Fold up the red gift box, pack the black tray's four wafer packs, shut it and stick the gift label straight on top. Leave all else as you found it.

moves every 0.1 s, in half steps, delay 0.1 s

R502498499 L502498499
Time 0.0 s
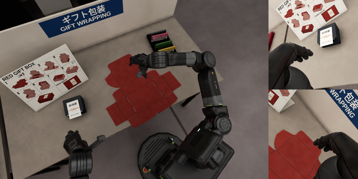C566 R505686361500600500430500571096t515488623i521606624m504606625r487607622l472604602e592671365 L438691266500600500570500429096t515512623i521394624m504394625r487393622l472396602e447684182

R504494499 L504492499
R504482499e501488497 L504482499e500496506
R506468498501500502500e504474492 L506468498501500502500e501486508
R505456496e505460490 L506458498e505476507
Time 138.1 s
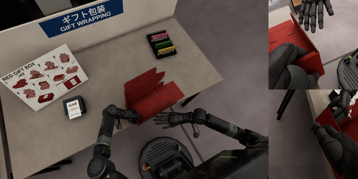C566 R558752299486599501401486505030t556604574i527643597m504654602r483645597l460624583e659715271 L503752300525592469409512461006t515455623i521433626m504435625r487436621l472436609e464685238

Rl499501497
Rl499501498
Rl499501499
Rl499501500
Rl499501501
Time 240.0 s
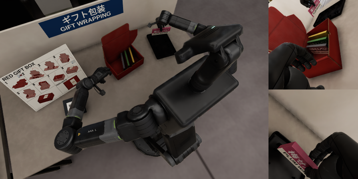C566 R551725478528596503474505596008t516533625i521557626m504556625r487553622l472552610e615678417 L454729371510595528445529422045t515483624i521423625m504423625r487422622l473421609e432670265

R501472497
R502488499
Rt498509497m500499500
hold
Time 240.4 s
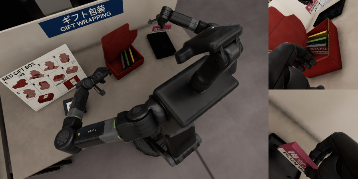C566 R551720478528596503474505596008t516533625i521557626m504556625r487553622l472552610e616675419 L454729371510595528445529422045t515483624i521423625m504423625r487422622l473421609e432670265

R501498496
R494498483500494500500
R483498466500486500500
R469498437500472500500
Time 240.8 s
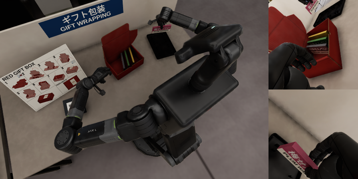C566 R550720476528596503471505596008t515533624i521557626m504556626r487553622l472552610e616675418 L454728371510595528445529422045t515483624i521423625m504423625r487422622l473421609e432670265

R456498414500462500500
R445498401500454500500
R436498398498450501500i500494498m500499499r501497498
R424496402498448501500e484506502
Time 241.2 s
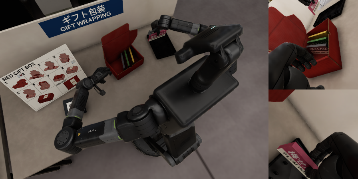C566 R540720458526596512445505583008t515533624i521557626m504556625r487553622l472552610e619677417 L454728371510595528445529422045t515483624i521423625m504423625r487422622l473421609e432670265

R416498407500448500500
R408496416500448500500
R404496422498448501500
R401496425498448501500
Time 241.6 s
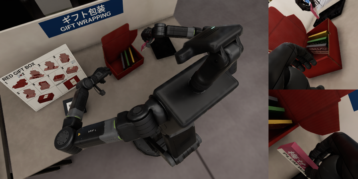C566 R522720440520596520418505557008t515533624i522557626m504556625r488553622l472552610e612679417 L454729371510595528445529422045t515483624i521423625m504423625r487422622l473421609e432670265

R401496425500448500500e429504504
R402496427501448502500e429500502
R402496427499448503500e425500497
R401496425498448501500e420500495
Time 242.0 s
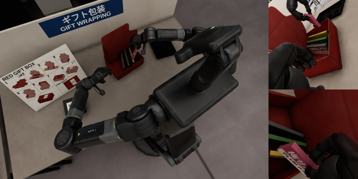C566 R499720424511596526402505521008t515533624i522557626m504556625r488553622l472552610e597680418 L454729371510595528445529422045t515483624i521423625m504423625r487422622l473421609e432670265

R404496428500450500500e418496491
R407496429501450502500e419494487
R414496437499456503500e424492483
R437516465498470501500e445500482
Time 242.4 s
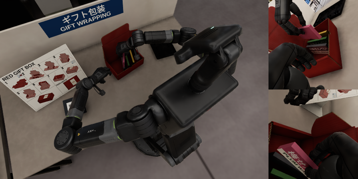C566 R478719409501596528401506484008t515533624i522557626m504556625r488553622l472552610e579680416 L454729371510595528445529422045t515483624i521423625m504423625r487422622l473421609e432670265

R459538493501484502500e466508482
R483556506501494502500
R496564508
R500566506
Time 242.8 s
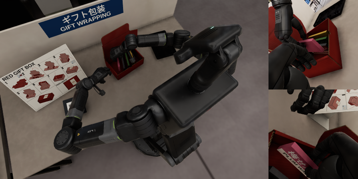C566 R470728407498596528404505473008t515533624i522557626m504556625r488553622l472552610e571681412 L454729371510595528445529422045t515483624i521423625m504423625r487422622l473421609e432670265

R501564502
R502554499
R503544501
R503530501
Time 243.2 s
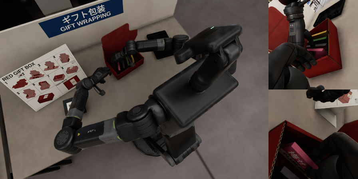C566 R469743408498596528404505474008t515533624i522557626m504556625r488553622l472552610e571687408 L454729371510595528445529422045t515483624i521423625m504423625r487422622l473421609e432670265

R504520499t499507498i499496499r500498499
R502508499t499502500i500499500m500499500r500499500
R502502499t500499500i500501500m500501500r500501500l500501500
Rt500499500m500502500r500501500l500502500
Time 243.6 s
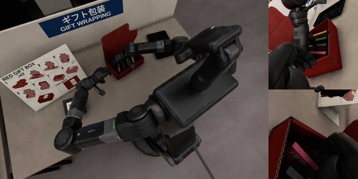C566 R469745408497596528404505474009t515532625i521557626m504556625r488553622l472552610e571688407 L454729371510595528445529422045t515483624i521423625m504423625r487422622l473421609e432670265

Rt500498500i500502500m500503500r500502500l500503500
Rt500498500i500503500m500503500r500503500l500503500
Rt500496500i500506500m500505500r500506500l500506500
Rt500499499i500505499r500508500l499510500
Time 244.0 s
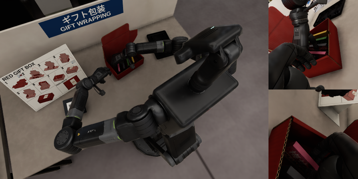C566 R469746408497596528404505474015t515530625i521560626m504559625r488556622l473556609e571689407 L454729371510595528445529422045t515483624i521423625m504423625r487422622l473421609e432670265

Rm500503500l499509500
Rt500502500l500506500
Ri499500500
hold
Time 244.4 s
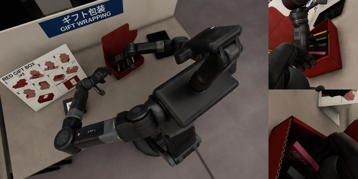C566 R469746408497596528404505474019t515530624i521564625m504563625r488564622l472566609e571689407 L454729371510595528445529422045t515483624i521423625m504423625r487422622l473421609e432670265

Ri500499500
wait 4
R504496501
hold
hold
R502498499
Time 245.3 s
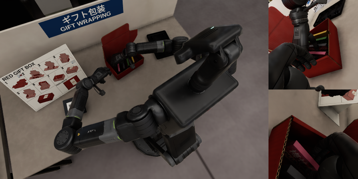C566 R470746408497596528404505474018t515530625i521563625m504563625r488564622l473566609e571689407 L454729371510595528445529422045t515483624i521423625m504423625r487422622l473421609e432670265

hold
R502496499
R502484499
R504468499t500498500i500502500m500502500r500502500l500502500
R504454499
R505444496t500498500i500502500m500502500r500503500l500502500
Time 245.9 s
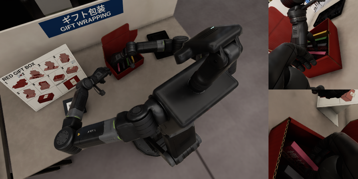C566 R470743408497596528404505474019t515530625i521564625m504564625r488564622l473567609e571688408 L454729371510595528445529422045t515483624i521423625m504423625r487422622l473421609e432670265

R509430495t500497500i500503500m500503500r500503500l500502500
R513418493499504503500l500502500
R517418500499512509500t500495500i500505500m500505500r500504500l500505500
R520428508498520513500t500498500i500502500m500502500r500502500l500502500e528486520
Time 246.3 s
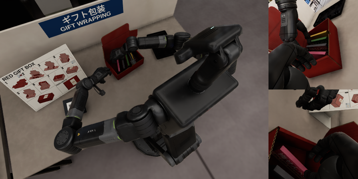C566 R471729407497596528403504475025t515527625i521567625m504567625r488568622l473569609e572683411 L454729371510595528445529422045t515483624i521423625m504423625r487422622l473421609e432670265

R522438515498526518500t500495500i500505500m500505500r500505500l500505500
R525444521497532522500t500498500i500502500m500502500r500502499l500502500 L503498501
R527448522498534524500t500494500i500506500m500506500r500506499l500506500 L508502512499504498500
R527448522498534524500t500498500i500502500m500502500r500502500l500502500 L517508524500510494500e501516532
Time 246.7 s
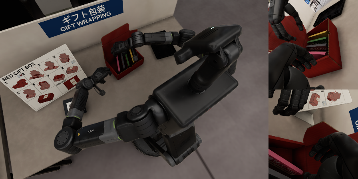C566 R475715410490595528401491493035t515522625i521572625m504572625r488572622l473574610e580682415 L454729371510595528445529422045t515483624i521423625m504423625r487422622l473421609e432670265

R525448523498534524500t500494500i500506500m500506500r500506500l500506500 L527516541500514489500
R525448523499534522500t500498500i500501500m500501500r500502500l500502500 L533522550500518487500
R525448521499534522500t500493500i500506500m500506500r500506500l500506500 L529524540499516490500
R525446521498534524500t501498500i500501500m500501500r500502500l500501500 L520524525500510494500
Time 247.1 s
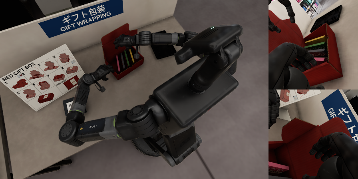C566 R479704415480593530405474518045t514517625i521577625m504577625r487577621l473580610e586685414 L459732379519594527440533427045t515483624i521423625m504423625r487422622l473421609e433677275

R525446521498534524500t501493500i500506500m500506500r500506500l500505500 L510522511
R526448518499534522500t500498500i500502500m500502500r500502500l500501500 L505522502
R524448519499534522500t500493500i500507500m500507500r500506500l500506499 L502522499
R525448521498532524500t500498500i500502500m500502500r500502500l500502499 L501520497
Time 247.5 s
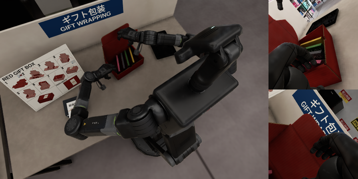C566 R484693420473590535418459541055t515512625i521582625m504582625r487583621l473584610e589689412 L461737382523594526438535430045t515483624i521423625m504423625r487422622l473421609e435682281

R525448523498534524500t500494500i500506500m500507500r500506500l500506499 L502512499
R520452525499534522500t500498500i500502500m500502500r500502500l500503500e486502497
R497466533497528516500t500493500i500507500m500507500r500507500l500505499
R474480545495520510500l500504499
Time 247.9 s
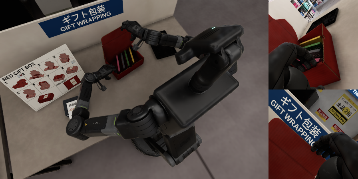C566 R489682424467585541439448559066t515507625i521587626m504588625r487588622l473591609e587690411 L461739382523593527438536430046t515483624i521423625m504422624r487422622l473421609e436683281

R448504557492512503500 Lm500502501
R431522563492504496500t500501500i500498500m500498500r500498500l500499500
R439534554491500493500t500507500i499496500 Lm500502502
R455542540491500493500t500501500i500499500m500498500r500498500
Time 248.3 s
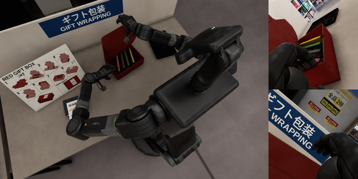C566 R479682435469586540447449568074t515502625i521591626m504592625r487592622l473592608e578688410 L461739382524593527438536430046t515483624i521423625m504422624r487422622l473421609e436683281

R475550524492500494500t500505500i500497500m500498500e486498497
R488556515494498494500t500498500i500500499m500499500l499503499 L501510497
R495552510494498496500i500501500 Lm499502501
R496542506494500496500i500501500
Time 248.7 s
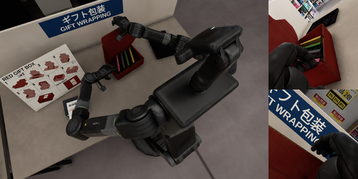C566 R472693441473590535444456571067t515507625i521588625m504589625r487590622l474588609e573687409 L461739382524593527438536431046t515484624i521423625m504422625r487422622l473421609e436683281

R499520504
R501506502
Lm499503501
hold
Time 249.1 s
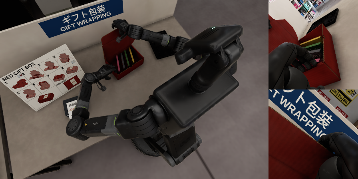C566 R471698442475591532444459572070t515504625i521589625m504589625r487590622l473589609e573689408 L461739382524593527438536431046t515484624i521423625m504422625r487422622l473421609e436683280

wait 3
R501500502 Lm500503501
hold
hold
R503498501
hold
R503498501503500503500
R504498499509500507500
R508498493517500513500
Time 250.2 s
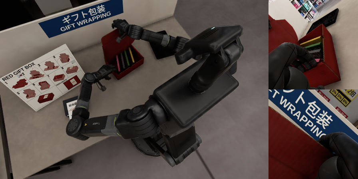C566 R471698442474591533444458571070t515504625i521589625m504589625r487590622l473589609e573689408 L461739382524593527438536431046t515484624i521423625m504422625r487422622l473421609e436683280

R511498490527500522500
R514498486535500528500t500503500i500497500m500497500r500497500l499500500
R515498484542500534500t500507500i500495500e547546472
R517500481542498534500t501521499i500489500m500495499r500494500
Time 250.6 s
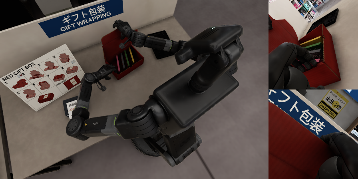C566 R473697441460576552453435560068t515505625i521587625m504587625r487588622l473588609e582698403 L461739382524593527438536431046t515484624i521423625m504422625r487422622l473421609e436683280

R517506481539498531500t501516499i500493500m500497499l500502499 Lm500504501
R516514479530500523500t501512500i500498500m500499500
R518522479515500514500t500504500i500505500m500503501r500502500
R515526482t500496500i500508500m500505501r500505500
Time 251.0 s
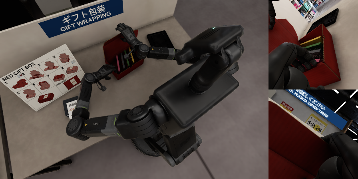C566 R476697437448554566466416542056t515511625i521580625m504584625r487584622l473588609e588704398 L461739382524593528438536431046t515484624i521423625m504423626r487422622l473421609e436683281

R510526488t500489500i500511500m500507500r500509500l499505498
R508530493496502501500t500493500i500504500m500502500r500503500l499502499
R505528496t500492500i500506500m500505500r500506500l499508497 Lm500504500
R506526498496500501500i500505500m500504500l500504499
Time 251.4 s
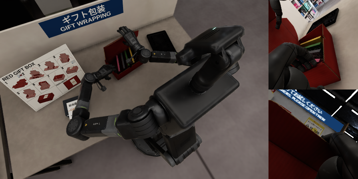C566 R479700433448552567467415540071t515504625i521590625m504590625r487591622l473589609e591707395 L461739382523593528438536430046t515484624i521423625m504423626r487422622l473421609e436683281

R505524496496500499500t500493500i500507500m500507500r500507500l499509496
R507524495l499507497
R505522496t500495500i500505500m500505500r500505500l499508496e508502497
R506522498t500495499i500505500m500506500r500505500l500505497
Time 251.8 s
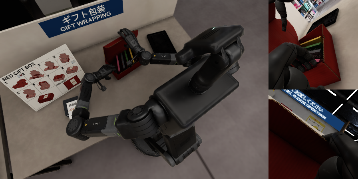C566 R480704431448554567466416541085t515497625i521597626m504597626r487598622l472599605e592708394 L461739382524593528438536430046t515484624i521423625m504423626r487422622l473421609e436683281

R504520499498500501500t500496499i500504500r500504500l500504497
R504522499t500495499i500504499m500505500r500505500l500504497 Lm500503500
R503522501
R503524501t500496499i500503499m500504500r500504499l499506496
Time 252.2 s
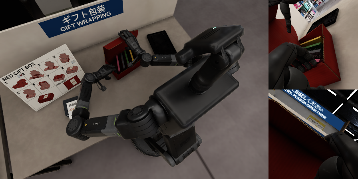C566 R481707430448554567466416542096t515491624i521603625m504603626r487604622l472604602e593709393 L461739382524593528438536430046t515484624i521423625m504423625r487422622l473421609e436683281

R501524502
R499524504t500495498i500504498m500505498r500505498l499506495 Lm500504500
R499524504t500495497i500505497m500505497r500505498l500506495
R499526504499500503500i500508496l500504497
